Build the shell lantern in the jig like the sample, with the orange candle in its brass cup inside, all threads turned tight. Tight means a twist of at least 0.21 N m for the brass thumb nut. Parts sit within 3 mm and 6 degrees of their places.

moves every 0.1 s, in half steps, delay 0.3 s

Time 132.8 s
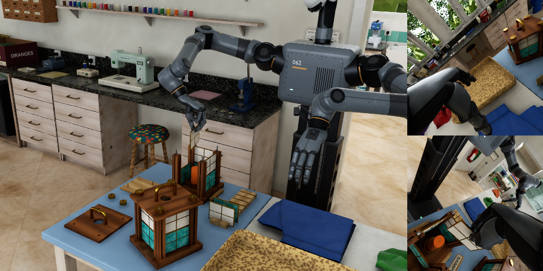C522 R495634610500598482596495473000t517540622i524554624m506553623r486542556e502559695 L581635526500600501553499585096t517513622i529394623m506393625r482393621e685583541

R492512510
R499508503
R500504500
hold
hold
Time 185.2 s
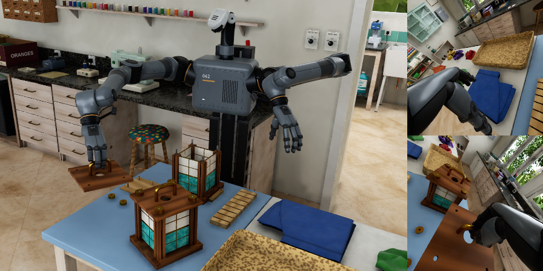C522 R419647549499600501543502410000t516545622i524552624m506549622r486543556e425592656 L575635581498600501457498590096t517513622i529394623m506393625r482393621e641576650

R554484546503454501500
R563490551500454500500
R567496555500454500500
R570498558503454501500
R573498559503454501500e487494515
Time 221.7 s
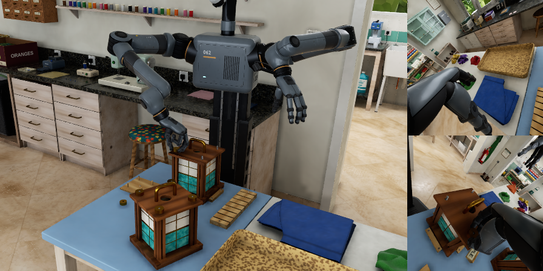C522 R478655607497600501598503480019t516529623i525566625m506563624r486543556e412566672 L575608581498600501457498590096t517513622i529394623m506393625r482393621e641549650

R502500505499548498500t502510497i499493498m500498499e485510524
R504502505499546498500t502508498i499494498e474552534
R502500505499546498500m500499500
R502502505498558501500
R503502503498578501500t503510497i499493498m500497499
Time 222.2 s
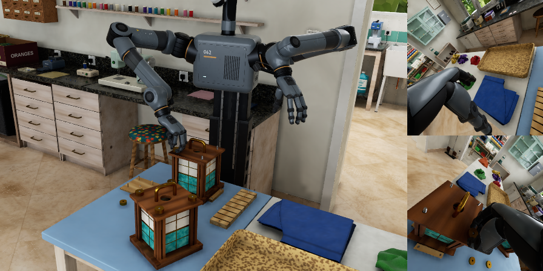C522 R478655607497600503576504435019t517528623i525565625m506562624r486543556e411557677 L575608581498600501457498590096t517513622i529394623m506393625r482393621e641548650

R503502503498594501500t503512497i499492498m500496498
R503502503498606501500m500495498e511560480
R503500501497598499500t502508498i500494499m500497499
R504500500497556499500t500502500i500499500m500499500
R504500500500502500500t500499500i500501500m500501500
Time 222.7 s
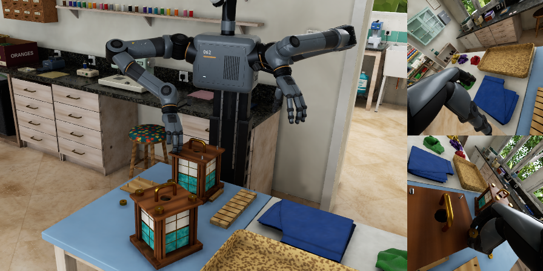C522 R478655607499600503515503401019t517529623i525566625m506563624r486543556e406576684 L575608581498600501457498590096t517513622i529394623m506393625r482393621e641548650

R503500501501444502500t500499500i500502500m500502500
R503500501500406500500t501498500i500503500m500503500e480450533
R501500502501400497500t500498500i500503500m500503500
R501500502502404499500t500497500m500503500
R503498501499420498500t500499500m500502500
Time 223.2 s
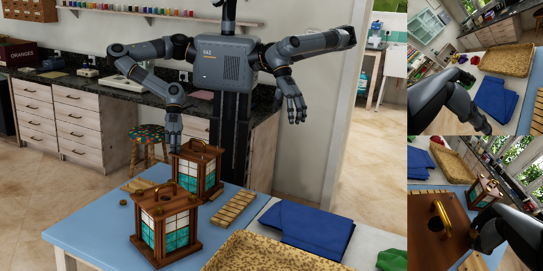C522 R479655607499600503509503400023t517527623i525567625m506564624r486543556e407580682 L575608581498600501457498590096t517513622i529394623m506393625r482393621e641548650

R501496497499440498500
R499498498500450500500m500502500r500498504
R497498499501452502500t500499500r500497506
R497500499501450502500r500498507
R501500502502446499500r500499506
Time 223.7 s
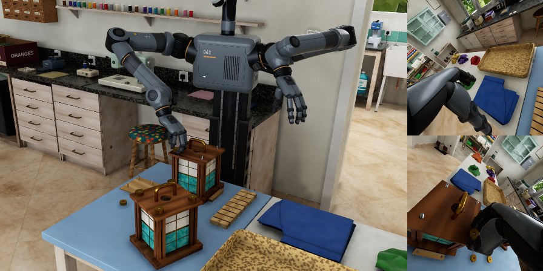C522 R479655607498600502575503434028t517525623i526570625m506568624r486543556e408563680 L575608581498600501457498590096t517513622i529394623m506393625r482393621e641548650

R503500503502444499500r500500504
R502500504502444499500r500500503
R499500503502426499500
R500500500500400500500e533544448
R502500499500388500500
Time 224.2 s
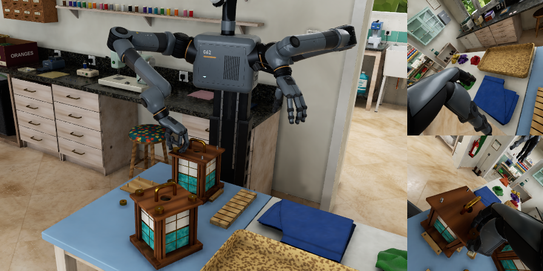C522 R479655607497600501597503478030t517524623i526570625m506570624r487540565e412561674 L575608581498600501457498590096t517513622i529394623m506393625r482393621e641548650

R504500498503386501500e559530431
R502502499501386502500
R500500500501386502500e569508440
R498500501501386502500
R497500499499386503500t500501501i500498500m500499501e555498462
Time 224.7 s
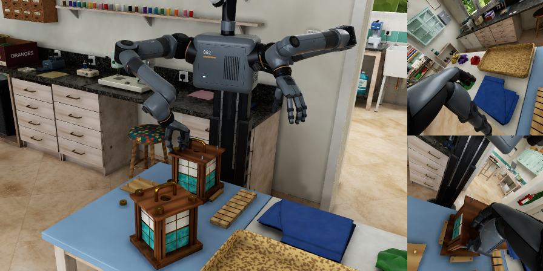C522 R479655607499600499574501568030t517524623i526570625m506570624r487540566e421573660 L575608581498600501457499590096t517513622i529394623m506393625r482393621e641549650

R498502501499386503500t500502500m500499500
R497500499499388503500t501510498i500494499m500496499r500500499e533486481
R497498499499424503500t500504500i500496500m500496500r500500501
R498500501499474503500t501507498i500496499m500497499r500499500
R498502501499534503500t502521494i499491497m500492497r500500498
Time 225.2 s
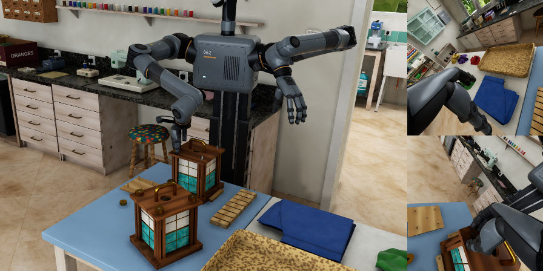C522 R479655608502600499475501597027t517525624i525568625m506569624r487540566e436574648 L575608581498600501457498590096t517513622i529394623m506393625r482393621e641549650

R498502501498584501500t504534486i499484494m500486494e481508511
R498502501498608501500m500488495r500500497
R497500503498614501500t505532487i499484495r500500497e451502531
R497500503498614501500t505529489i499485495m500490496r500500497
R497500503500614500500t505526490i499486496m500491497r500500497e438492548
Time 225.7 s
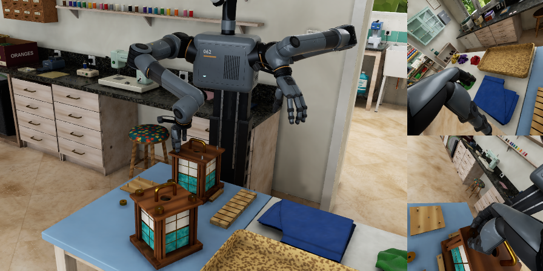C522 R479655607500600499493501600019t516529623i525565624m506563623r487540564e437574648 L575608580498600501457498590096t517513622i529394623m506393625r482393621e641548650

R497500503500616500500t505523492i499488497m500493498r500500497
R500500504500616500500t505520494i499490498m500495499
R500502504498616501500t505517495i499492498m500496499r500501497e442468566
R500502504498614501500t504514496i499493498m500497499
R500502504500596500500t503512497i499494498m500498499
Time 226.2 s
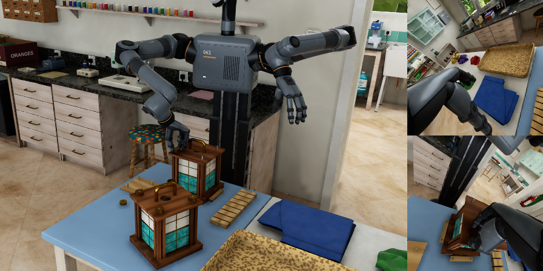C522 R479655607498600500585502553019t515529623i525565624m506563623r487540560e422573659 L575608581498600501457498590096t517513622i529394623m506393625r482393621e641549650

R502502504499572498500t503511497r500501499e486458528
R501502502499558498500t503513497i499493498m500497499
R501502502498556501500t504516496i499492498m500496499r500501499e509440505
R501500502498552501500t504518494i499491497m500495498r500501499e507456506
R504500505499544498500t503518494i499490497e488506521
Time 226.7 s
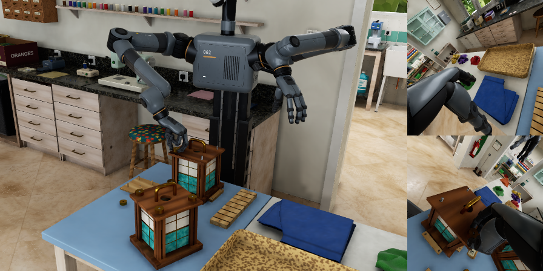C522 R478655607497600502595503468020t516528623i525565624m506564623r487542557e412562673 L575608581498600501457498590096t517513622i529394623m506393625r482393621e641548650

R504502505499540498500e470550536
R503500503499542498500t504519494
R503500503500548500500t504521493i499490497m500494498
R503502503500568500500i499489497
R503502503498588501500
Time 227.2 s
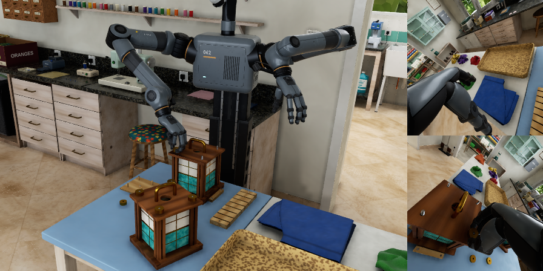C522 R478655607498600502571503430019t516529623i525565624m506564623r486543556e410559678 L575608581498600501457498590096t517513622i529394623m506393625r482393621e641549650

R503500501498602501500t505521493
R503500501498606501500
R502500499498574501500
R504500498498530501500t504520494
hold
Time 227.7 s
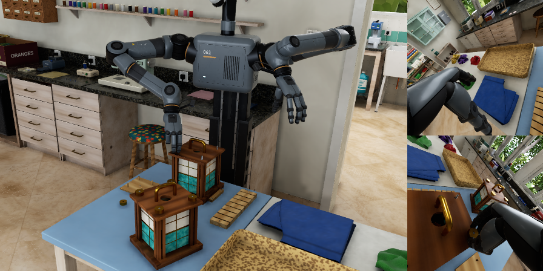C522 R478655607500600503502503400019t516529623i525566624m506564623r486543556e406578683 L575608581498600501457498590096t517513622i529394623m506393625r482393621e641548650

Rt504519494i499490497
Rt503516496i499492498m500496499
R502500499497498499500t501507498i500496499m500498499
R503500501497494497500t500499500i500501500m500501500
R503502501497458499500
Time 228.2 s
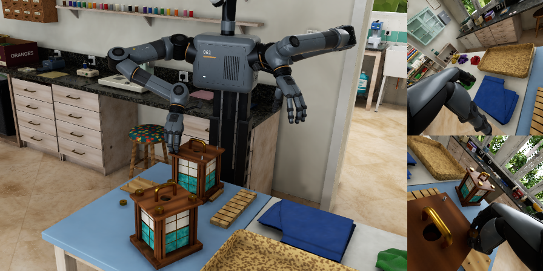C522 R478655607500600502479502402019t517529623i525565624m506563623r486543556e409584679 L575608581498600501457499590096t517513622i529394623m506393625r482393621e641548650

R504502500500416500500t500499500i500502500m500502500
R500500500500400500500t500498500i500503500m500502500e485442524
R500500500500400500500m500503500
R500498500500414500500i500501500
R499496498499436498500
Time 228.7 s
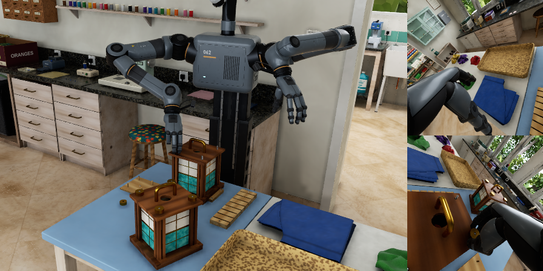C522 R479656607500600501520501402024t516527623i525567624m506566623r486543556e406580684 L575608581498600501457498590096t517513622i529394623m506393625r482393621e641548650

R502496499502452499500t500498500r500498504e525430462
R500498500501460502500i500501500r500498506
R497500499501460502500r500499505e524460470
R497502499501456502500m500501501r500499505e510502482
R501500502500448500500r500499504
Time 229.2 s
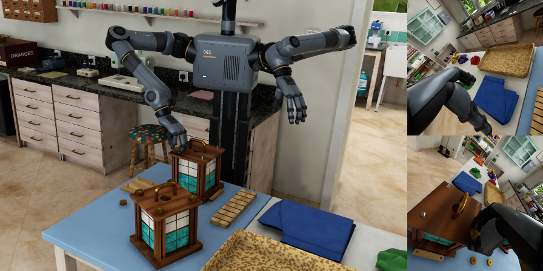C522 R479655607499600501577501436028t516524623i526569624m506568623r487542558e408561680 L575608581498600501457498590096t517513622i529394623m506393625r482393621e641548650

R499500503502444499500m500501501r500499504
R501500502502442499500m500501500
R503500501501424502500e518544463
R503500501501400502500e537540441
R502500499501388502500r500500501
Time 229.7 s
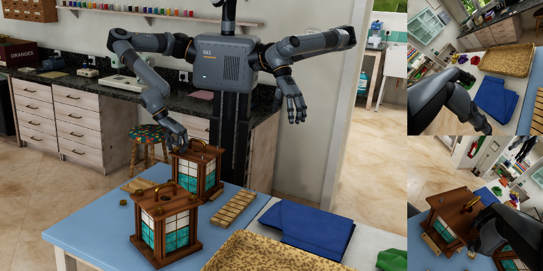C522 R479655607499600501597501477030t516524623i526570624m506569625r487540565e411563674 L575608581498600501457498590096t517513622i529394623m506393625r482393621e641549650

R502500499501386502500e563528430
R500500500501386502500
R498502501502386504500e569508440
R498500501500386504500
R500498500499386503500t501501500i500499500m500499500e557496461
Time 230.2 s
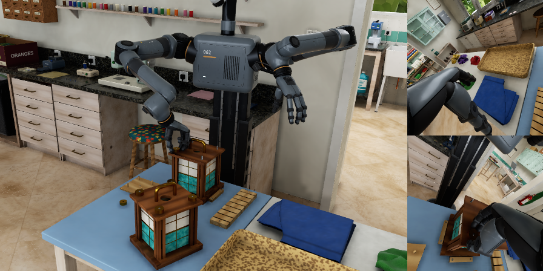C522 R479655607499600499574501568030t516523623i526570624m506570624r487540567e421573660 L575608581498600501457498590096t517513622i529394623m506393625r482393621e641548650

R499500498499386503500t501502500
R497502499498388505500t501511498i500495499m500495499r500501498e533486481
R497500499498424505500t500502500i500497500m500497500r500501500
R498500501499474503500i500496500m500496500
R498500501498534501500t500505499i500498500
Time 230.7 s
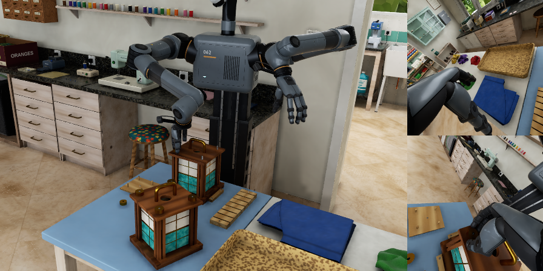C522 R479655607501600499475501597028t517525623i526569624m506569624r487540567e437574648 L575608581498600501457498590096t517513622i529394623m506393625r482393621e641548650

R498500501498584501500t502522494i499491498m500492497r500500498
R500502500500608500500t504535486i499485495m500486494r500500497e471506518
R498502501499614498500t505534485i499484494m500487493
R497502503499614498500t506532487i499483494m500488495r500500497
R497500503499614498500t506527490i499485495m500490496r500500497e436494549
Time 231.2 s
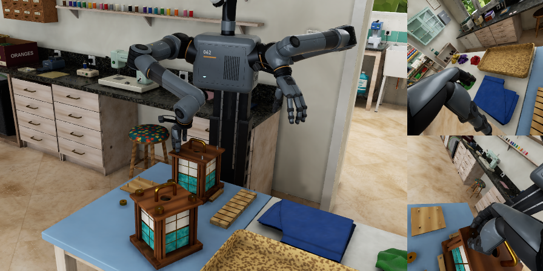C522 R479655607499600498493502600018t516529623i525565624m506562623r487541566e437574648 L575608581498600501457498590096t517513622i529394623m506393625r482393621e641548650

R498500505499616498500t506524491i499487496m500491497
R500500504499616498500t506521493i499490497m500493497r500500497e431478566
R500502504499614498500t506516495i499492498m500496498
R500502504499612498500t505513497i499494499m500498500r500501497e451460566
R501502506499594498500t505511498i499494499r500501497
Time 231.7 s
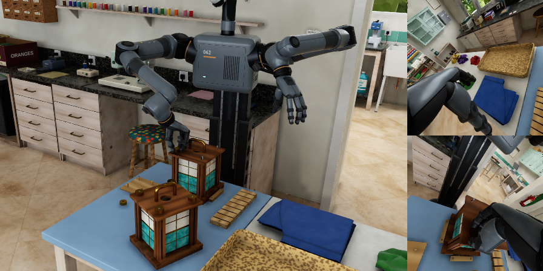C522 R479655607498600500585502552017t515530623i525565624m506562623r487541561e422573659 L575608581498600501457498590096t517513622i529394623m506393625r482393621e641548650

R502502505499570498500t504510498m500498500
R503502503499558498500t504509498m500498499r500501498e495456518
R502502504499554498500t504508498i500495499m500499500e507442506
R502502504499548498500t503507498i500496499m500501500e505458506
R504502505499542498500e488506521
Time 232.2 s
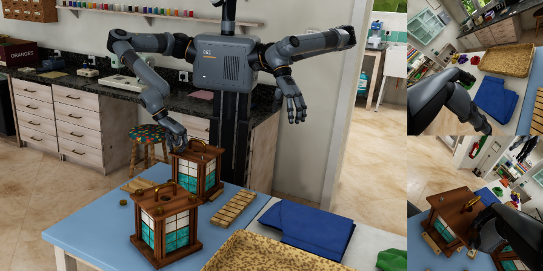C522 R478655607498600501595502468019t516529623i525566625m506562624r487542557e411563674 L575608581498600501457498590096t517513622i529394623m506393625r482393621e641548650

R507502506499540498500e472548535
R504502505499540498500t503510498i499495499m500498500e470568540
R504502505500544500500t504515496i499493498m500496498
R504502505500562500500t504516496m500495498
R506502504498580501500i499491498m500495498
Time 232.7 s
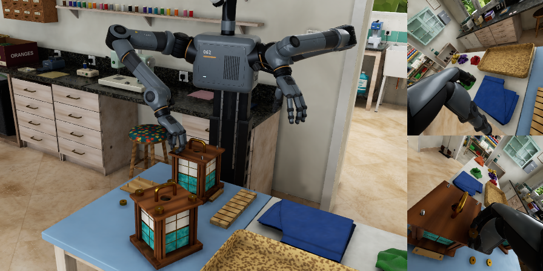C522 R478655607500600502572501431020t516528623i525566624m506563624r486543556e409560679 L575608581498600501457498590096t517513622i529394623m506393625r482393621e641548650

R506502504497594499500t504514496i499492498
R505502502497606499500m500496499
R504500500497586499500t502507498i500496499m500498499
R506500499498540501500t499500500i500499500m500500499
R506502499498482501500t500499500i500501500m500501500
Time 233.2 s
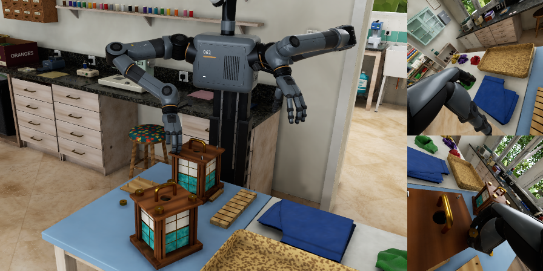C522 R478655607501600501508501400018t517530623i525566625m506563624r486543556e406579685 L575608581498600501457498590096t517513622i529394623m506393625r482393621e641548650

R504502500500428500500t501499500i500502500m500502500e480458529
R501500502501402502500t501499500i500503500m500502500
R501498502500402500500t500498500i500503500m500503500
R503498501500410500500t500498500e502426486 Le501500502
R504498498500426500500i500501500m500502500
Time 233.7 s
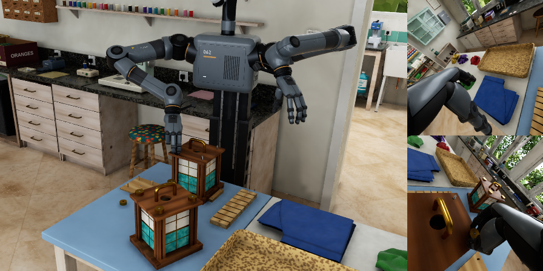C522 R479656607500600501515501401023t517527623i525567625m506565624r486543556e406583685 L575608581498600501457498590096t517513622i529394623m506393625r482393621e641548650

R501496497500442500500m500501500
R499498498500450500500t500499500m500502500r500498504
R497500499500450500500t500499500m500501500e521464469
R498500501501448502500r500499504
R502500504503446501500r500500504
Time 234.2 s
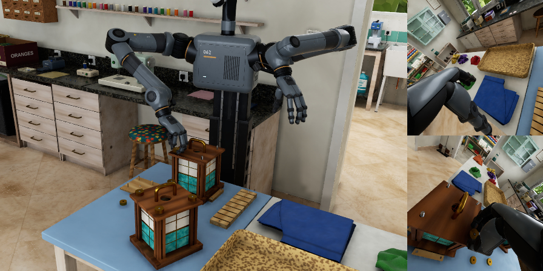C522 R479656607499600501577501436028t517525623i526570625m506568624r486543556e408564681 L575608581498600501457498590096t517513622i529394623m506393625r482393621e641548650

R503500503502444499500t500499500m500501501r500500505
R501500502502436499500r500499505
R501500502501414502500e527540453
R501500502501394502500
R502500499501386502500r500500501e556532430
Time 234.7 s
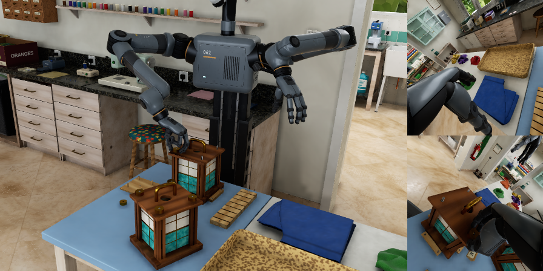C522 R479656607499600501598501482029t517524623i526570625m506570624r487541564e411565674 L575608581498600501457498590096t517513622i529394623m506393625r482393621e641549650

R502502499501386502500
R502500499501386502500e568512436
R499502503502386504500
R498500501500384504500e563498454
R497500499499384503500i500499500
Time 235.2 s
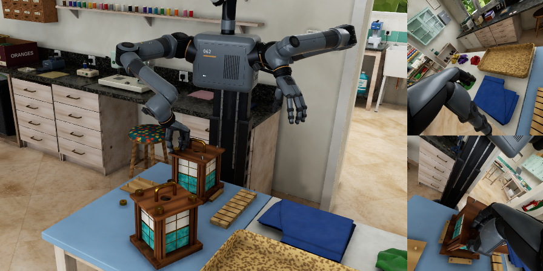C522 R479655607500600499568501574030t517524623i526570625m506570625r487540566e422574659 L575608581498600501457498590096t517513622i529394623m506393625r482393621e641548650

R497500499500386504500t501507499i500496499m500496499r500500499e543486474
R498500501498402505500t501516496i499492498m500492497r500500497
R498500501497444503500t500502500i500497500m500497500r500500501
Rt500504499i500499500m500499500r500500501
Rt501519495i499491498m500494498r500500499
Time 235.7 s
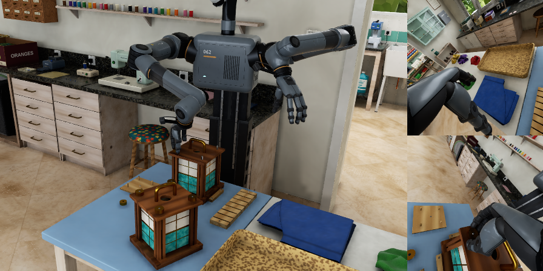C522 R479655607500600499467501595026t517526623i525568624m506568624r487540566e438574647 L575608581498600501457498590096t517513622i529394623m506393625r482393621e641548650

Rt503533487i499484495m500486494r500500497
Rt504536484i499483494m500485493
Rt505535485i499483494m500485494r500500497
R498500501500514500500t505531488i499484495m500487495r500500497
R496500502499558498500t505528490i499485496m500489496
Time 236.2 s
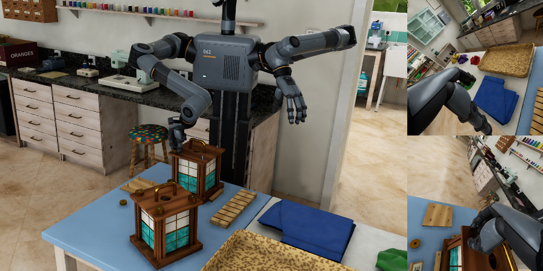C522 R479655607500600498453502588019t516529623i525565624m506563623r487540564e439573647 L575608581498600501457498590096t517513622i529394623m506393625r482393621e641548650

R496500502499596498500t504522493i499489497m500492497r500500497e471508518
R496502502501612497500t503515496i499493498m500495499
R499502503500614500500t503512497i500494498m500497499r500501497e450504534
R499502503500614500500t503511497i500495498m500498499
R499502503499616498500t503510498i500496499e434492554
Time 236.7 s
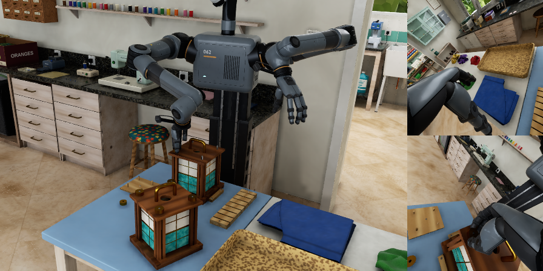C522 R479655607499600498502502600019t516529623i525565624m506563623r487540560e436575648 L575608581498600501457498590096t517513622i529394623m506393625r482393621e641548650

R499502503499616498500t502512497r500501499
R499502503500616500500t503517495i499493498m500495498e438474566
R499502503498614501500t503519494i499491498m500494498r500501499
R501502502498608501500t503520494m500493498r500501499e457458561
R501502502499586498500t503521493i499489497m500492497
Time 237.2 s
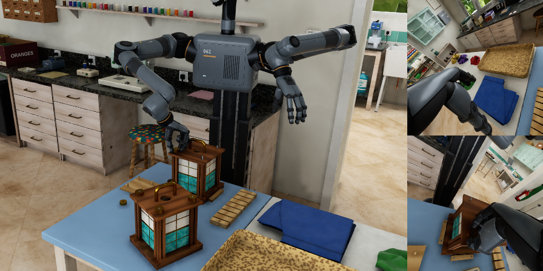C522 R479655607498600500589502545020t517528623i525565624m506564624r487542557e420574661 L575608581498600501457498590096t517513622i529394623m506393625r482393621e641548650

R501500502499564498500e489456525
R501502502497556499500t504519494i499490497e502444510
R500502500498554501500m500493498e505450506
R501500502500550500500e494484516
R503500503499546498500t503518495i499491497m500494498e478530530
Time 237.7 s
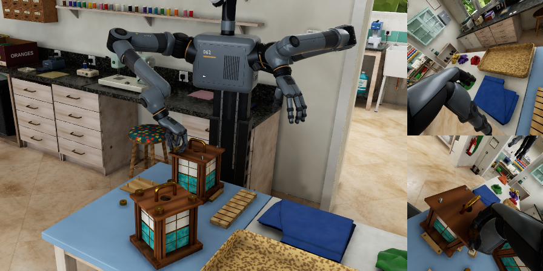C522 R478656607497600502593503464019t516529623i525565624m506564624r486543556e411563674 L575608581498600501457499590096t517513622i529394623m506393625r482393621e641548650

R503502503499544498500t503517495
R503502503499546498500t503516495i499492498m500495498
R503502503498564501500t503516496i499493498
R503502503498584501500i499492498
R503502501498598501500t503517495m500494498
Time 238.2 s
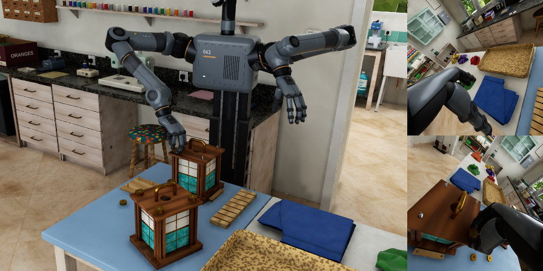C522 R478656607498600503568503426019t517528623i525565624m506563624r486543556e408562680 L575608581498600501457498590096t517513622i529394623m506393625r482393621e641548650

R503502501498608501500e519564469
R502502499498586501500t502508498i500496499m500497499
R502500499498540501500t500499500i500499500m500499500
R502502499500484500500t500499500i500501500m500501500
R503502501500430500500t500499500i500502500m500502500
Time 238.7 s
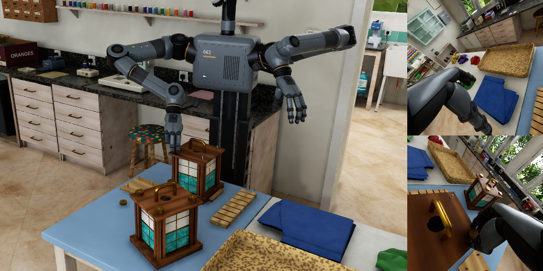C522 R478655607500600502489502401020t517529623i525565624m506564624r486543556e407581682 L575608581498600501457499590096t517513622i529394623m506393625r482393621e641548650

R499500503500402500500t500499500i500503500m500503500e480448533
R496498502502398499500t500498500i500503500m500503500
R497498499502408499500i500502500m500503500
R501498497499428498500e514428474
R501498497499444498500t500499500r500500501
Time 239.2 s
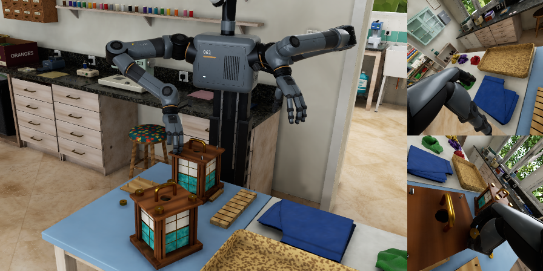C522 R478656607498600503533503406025t517526623i525568625m506567624r486543556e406578684 L575608581498600501457498590096t517513622i529394623m506393625r482393621e641548650

R498498496500450500500r500499505e524446465
R497500497501452502500t500499500m500501500e515480476
R498500501501448502500r500499505
R502500504502444499500r500499505
R503500501502444499500r500499505
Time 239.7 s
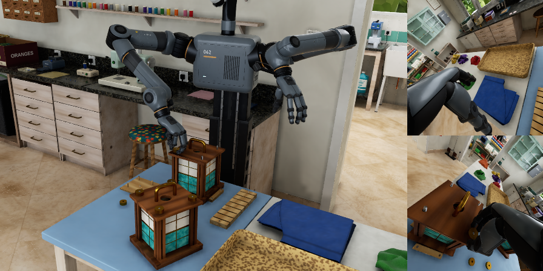C522 R478656607498600501582503443029t517524623i526570625m506569624r487542559e410560678 L575608581498600501457498590096t517513622i529394623m506393625r482393621e641548650

R503500501502432499500
R503500501502408499500
R504500500502392499500r500500501e544540436
R504500498500388500500
R504500498501388502500e562522434
